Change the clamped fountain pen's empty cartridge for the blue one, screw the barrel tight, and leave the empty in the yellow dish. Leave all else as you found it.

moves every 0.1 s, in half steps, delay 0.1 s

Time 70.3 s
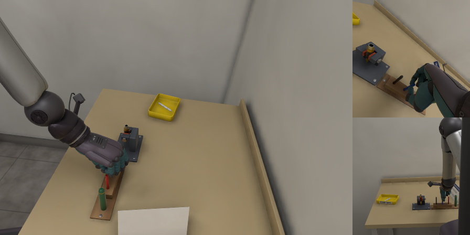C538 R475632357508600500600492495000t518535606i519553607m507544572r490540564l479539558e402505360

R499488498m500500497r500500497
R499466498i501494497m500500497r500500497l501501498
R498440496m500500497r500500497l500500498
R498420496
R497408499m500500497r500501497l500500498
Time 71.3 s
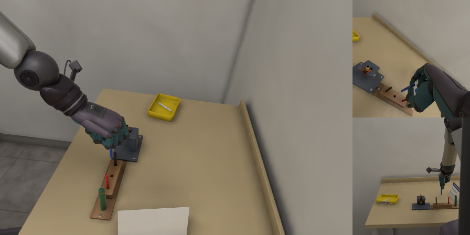C538 R475609360508600500600492495000t517535606i519553608m507544564r491541557l479540552e383495359

R514484626
R514492626t501506497r500502499l500501499
R511498607
R508504579
R505506547
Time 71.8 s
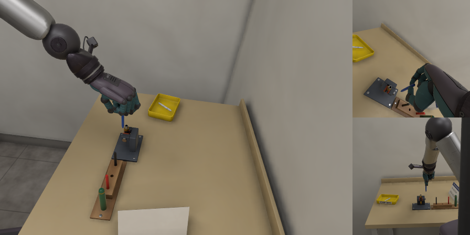C538 R479605385508600500600492495000t518535606i519553608m507545562r490543556l478541551e376502379

hold
R499502507
hold
hold
hold
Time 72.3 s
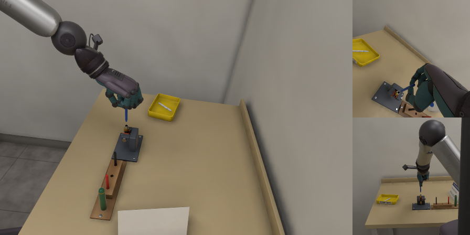C538 R480606391508600500600492495000t518535606i519553608m507545562r490543556l478541551e375505384

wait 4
R501506497
R501514497
R501518497
R498518496
R498514496
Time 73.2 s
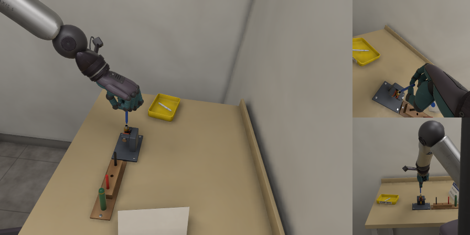C538 R480608391508600500600492495000t518535606i519553608m507545562r490543556l478541551e377506384

R498510496
R499508498
R499506498
R497506499
R496502500
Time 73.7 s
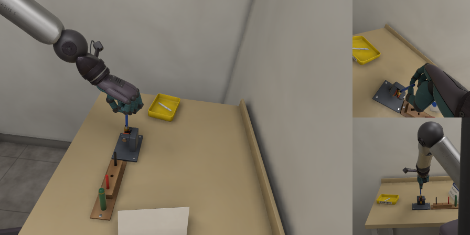C538 R480610391508600500600492495000t518535606i519553608m507545562r490543556l478541551e378507385

hold
hold
hold
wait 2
Rt502512494i502490493m500500501r500500501l500500501
R497500499t503518489i504484488m500500502
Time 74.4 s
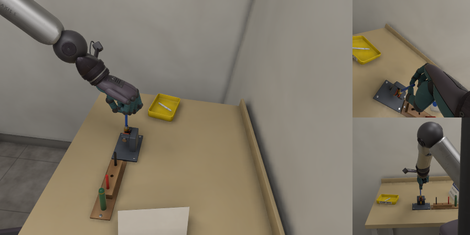C538 R479611391508600500600492495000t518535606i519553608m507545563r490543556l478541551e378507385

Rt503521487i504482485m500500501
Rt503522487i504481485
R498502496t503520488i504482486m500500499r500500499l500500499
R498508496t502516492i503485490m500501498l500501499
R498512496t502511494i502489493r499501498
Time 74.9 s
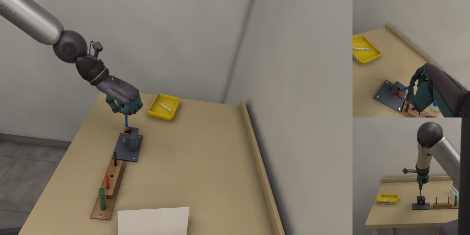C538 R479611392509600500600491495000t518536606i519553608m507545563r490543556l478541551e378507385

R498516496
R496518497t502513493i502487491
R497518499t502515492i502485490r500500501
R496512497t503517491i503483488m500499501
R499502498t503519489i503482487
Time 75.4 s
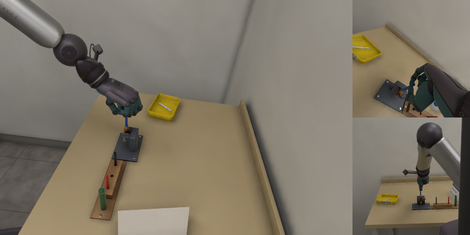C538 R479613392509600500599491495000t518536606i520553608m507546562r490544555l477542550e379508386

R496500497t504521487i504480485
hold
hold
R498500496t503516491i503484489
Rt501506497i501494497
Rt500499500i500501500
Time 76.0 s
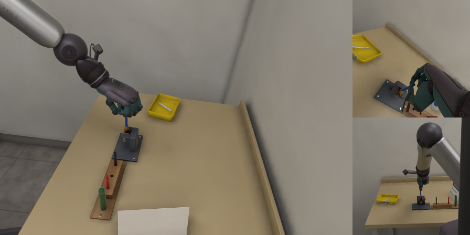C538 R479613391508600500600492495000t517536606i519553608m507545563r490543556l478542551e379508386

R499496498t500496500i500503500
R499486498t500494501i499506500
R499472498500502500500t500490502i498512500m500499505r500498503l500500503
R498464496t500495500i498510499m500498507r500499503l500498503
R497464495501502502500t500500499i499505499m499499509r500499505l501498504
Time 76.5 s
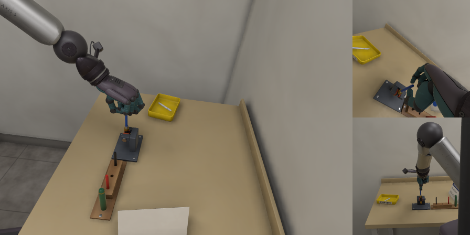C538 R479610391508600500600492495011t517527607i518562608m507544565r490542557l477542552e378508386

Ri500501500r500499503l501497506
R500486496m500501504r501497504l501498504
Rr500498504l501499503
Ri500499500m500500502r500499504l501500502
Rr500500502
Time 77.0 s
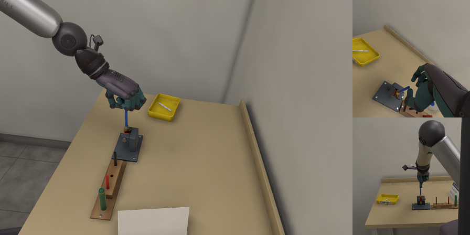C538 R479606391508600500600492494010t517529606i518565608m507544573r490540564l478539558e376506384

Rr500501502
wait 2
R496500497t500505500i500495500
R496502497
Ri501495500
R498500496i501495500
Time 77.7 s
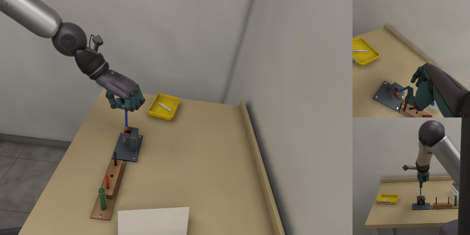C538 R479607391508600500600492494004t517533606i518561608m506543574r490540566l479539559e376506384

Rt500501500i501495500
Rt500497500i500495500
R499504498t500496500i500495499
R499508498t500499500i500499499
R499514498t500503499i500498498m500500499r500500499l500500499
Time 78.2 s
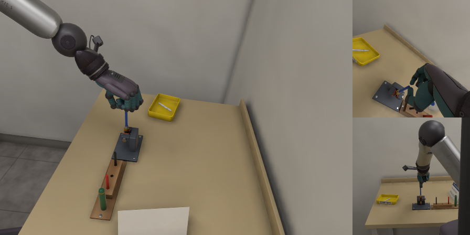C538 R479607391507600500600493494002t517532606i519554608m506543574r490540566l479539559e376506384

R498514496t500504500i500497500m500501500r500499500l500500501
R498516496t500504500
R498518496t500504501i500500501m500500501l500500501
R498522496t500501499i500499499l500500499
R496524497t501503498i501497498m500500498r500501498l500500497
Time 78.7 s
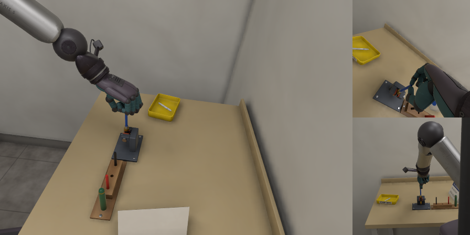C538 R479610391508600500600492494000t517536606i519554608m506544574r490540566l479539560e377507385

R499518498t501503498i501495497m500500497r500500497l501500497
R499504498t501502499i501497499m500500497r500500497
R497488499i500498500m500500497r500500497l501501497
R497478499m500500497r500500497
R499476498i500498499m500500497r500500497
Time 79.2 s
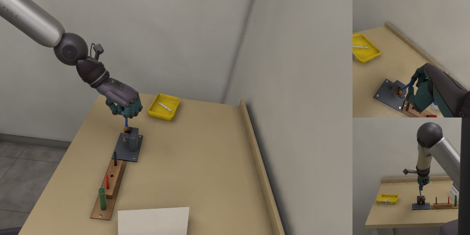C538 R479612391507600500600493494000t518536606i519552608m506544570r490540562l479540556e379508386

Rt500502500m500500497r500501498l500501499
R499492498
Rm500500499
Ri500498499
Rm500500501
R497492499i500499500
R497480499t500500499i500501500m500500499
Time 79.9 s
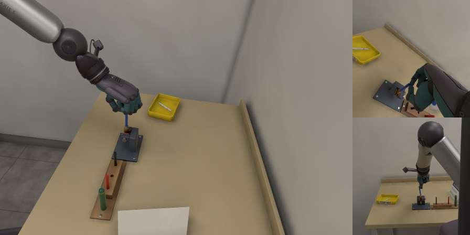C538 R479610391508600500600492494000t517537606i519551607m507544568r490541560l479541554e377507385

R497476499t500498500i500502500m500500499
R499480498t500495500i500504499
Rt500490502i499512500m500500502r500500502l500499501
Rt500494500i498511500m500499503l500499503
Rm500500506r500500504l500498503
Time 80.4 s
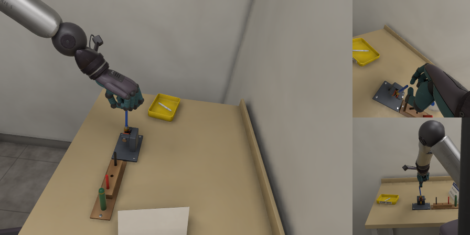C538 R479606391508600500600492494006t517531606i519559607m507544568r490541561l479540555e376506384

Rt501500500r500500504l501499503
Rm500501504r500500502l500500502
Rt500500501r500500502l500500502
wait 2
R499502503t500505500i501496501
R499504507
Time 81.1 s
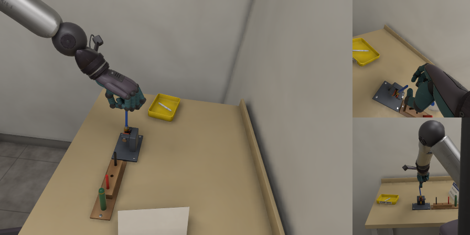C538 R479606391508600500600492494009t518530607i518564607m507544574r490540566l478539559e376506384

Ri501495500
Ri500495500
Rt500501500i500495500
Rt500499500i500495500
R499502498t500496500i501495500
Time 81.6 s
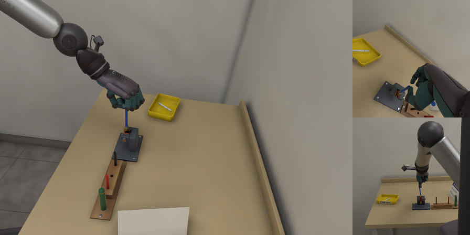C538 R479607392508600500600493494001t518535607i518557608m507544574r490540566l478539559e376507385

R499506498t500499499i500499499
R498510496t500503498i500498498m500500499r500500499l500500499
R498512496t500505500i500497500m499500500r499500500l501500500
R497512495
R497514495t500500501i500501500m500500501r500500501
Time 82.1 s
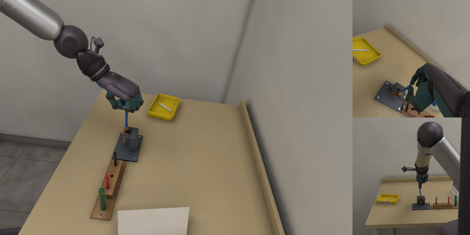C538 R479609392508600500600492494000t518535606i519553607m506544573r490540565l479539559e377507385

R497518495t500502498i500499498m500500499r500500499
R497520495t501504497i501497497m500500497r500500497l500500497
R498522496l501500497
R498520496t501504499i501496499m500500497r500500497
R498516496m500500497r500500497l501501497
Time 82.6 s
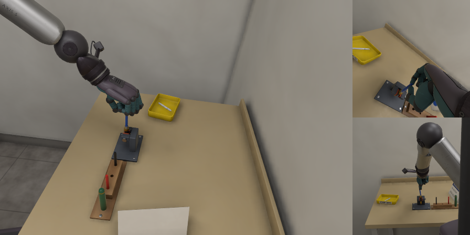C538 R479612392508600500600492494000t518536605i519553606m506544571r490540563l479539557e378508386

R496506497m500500497
R496488497m500500497r500500497
R497474499m500500497r500501497l500500498
R497474499
Rt500505498i500495498m500500497r500501497l500500498
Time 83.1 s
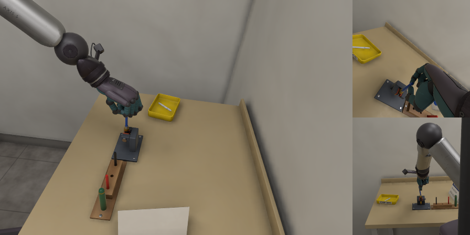C538 R479612392507600500600493494000t518536606i520553608m506544567r490540560l479540554e378508386

R499490498
hold
Rt501505498i501495497m500501498r500501499l500501499
hold
R498490496t501503498i501497498m500500499
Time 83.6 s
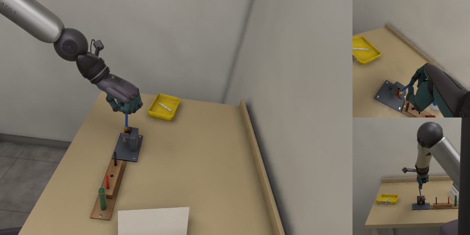C538 R479610392507600500600493494000t517536607i519552608m506544563r490542557l479540551e377507386

R497478495t500500499i499500500m500499501r500499500l500499501
R498474492t500498500i500502500
R496480493t500495501i499505500
Rt500490502i499512500m500500502r500499502l501500502
Rt500494501m500500505l501499503
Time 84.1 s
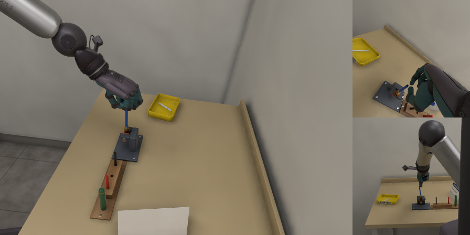C538 R479607391508600500600492494001t517534607i519556608m506544564r490541557l478540552e376506384

Rt500497499m500500506r500499506
R499498498m500500506r500500504l500500505
Rm500500506r500500503
Ri500500499r500500502
Rr500500502l500500502
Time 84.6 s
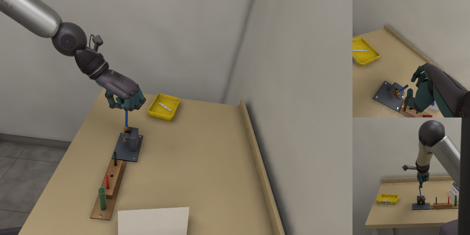C538 R479607391508600500600492494010t517529606i518565608m506543573r491540563l479539558e376506384

hold
Rr500500502
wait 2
R499500503t500505500i500495500
R501502506
R501502506
Ri500495500
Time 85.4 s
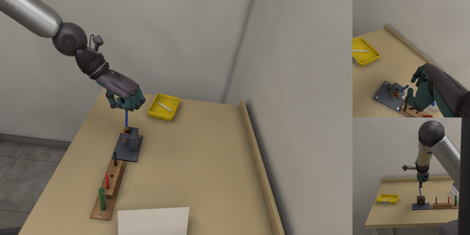C538 R479607392508600500600492494005t517532606i518561608m506543574r491540565l478539559e376506385

Rt500501500i500495500
R499500498t500497500
R499504498i500495500
R498508496i500495500
R498510496t501500500i500499500
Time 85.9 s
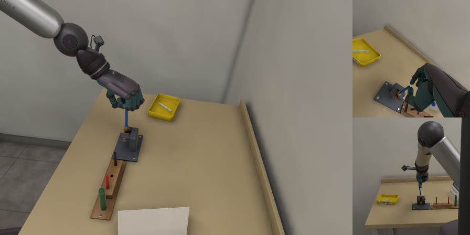C538 R480607392507600500600493494002t517532606i519555608m506543574r491540565l478539559e376507385

R497512495t501504499i501498498m500500499r499501499l500500499
R497514495t500504500i500498499m500500501r499500501l501500500
R497516495t499505500
R497518495t499500500i500500501m500500501r500500501
R497522495t500502499i500498499m500500499r500501499l500500499
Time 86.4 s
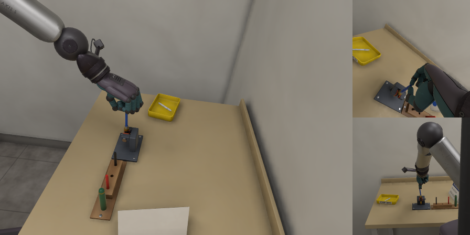C538 R480610392508600500600492494000t517535606i519552607m506543574r490540566l479539559e377507386

R498524496t501503498i501496498m500500497r500500497l500500497
R499520498r500500497
R497514499t501504499m500500497r500500497
R497506499m500500497r500500497l501501498
R497486499m500500497l501501498
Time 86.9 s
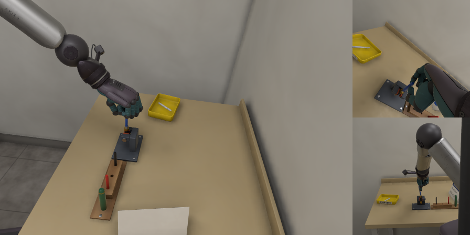C538 R480614392508600500600492494000t517535606i519552607m506543571r490540563l479539557e379509387

R497470499i500496498m500500497r500500497l501501498
R497468499i500495498m500500497l500500498
Rt501505498i501495497m500500497r500501497l500500498
R499488498
Rt501505498i501495497m500500497r500501498l500501498
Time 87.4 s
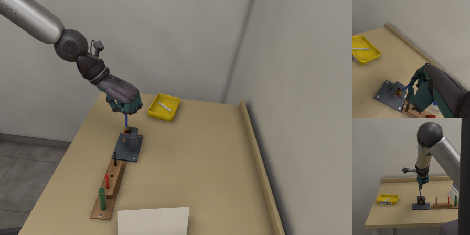C538 R479610392507600500600493494000t517536606i519552608m507544567r490540559l479540553e377507386

hold
hold
R497484495t501502499i501498499
R496474493t501500500i500501500m500500501r500500501l500499501
R496474493t500497500i500503500
